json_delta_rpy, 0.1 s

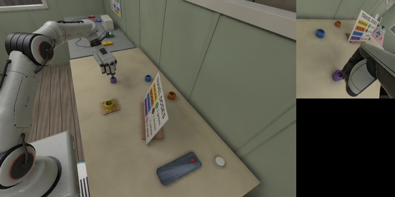R 492 480 70, 0 0 -100, 34 -94 0, 0, tips 31 63 115, 24 68 177, 9 62 106, -14 57 94, -32 55 85. Base. Camera 368 -295 625, 32 61 -72, 90 -44 4

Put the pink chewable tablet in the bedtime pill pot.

{"arm": {"position": {"x": -4.4, "y": 0.9, "z": 0.8}}}
